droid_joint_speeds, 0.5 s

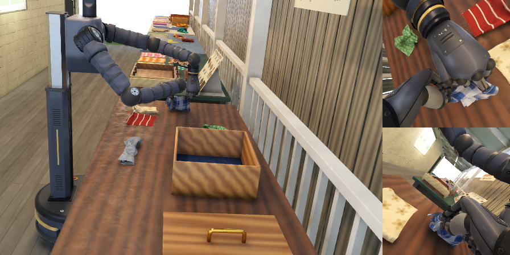R joints 40 25 -50 85 104 -58 -68, 498 32 95, -1 51 -86, -6 86 51, 0, tips 14 38 125, 23 51 126, 6 53 125, -10 43 56, -22 42 51. L joints 79 7 -88 55 84 -81 -37, 590 36 96, -6 53 -85, -6 85 53, 0, tips 15 -38 124, 25 -52 126, 6 -51 124, -10 -43 56, -22 -42 51. Torso joints 696. Base. Camera 325 -2143 686, 13 93 -33, 99 -11 8

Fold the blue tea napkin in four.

[-0.11, 0.10, 0.08, -0.09, 0.08, -0.09, -0.22, 1.00, 0.000, 0.000, 0.000, 0.000, 0.000, 0.000, 0.000, 0.000, 0.000, 0.000, 0.000, 0.000, 0.000, 0.000, 0.000, -0.10, -0.26, 0.00, -0.33, -0.05, 0.11, -0.06, 1.00, 0.000, 0.000, 0.000, 0.000, 0.000, 0.000, 0.000, 0.000, 0.000, 0.000, 0.000, 0.000, 0.000, 0.000, 0.000, 0.000, 0.000, 0.000, 0.000]
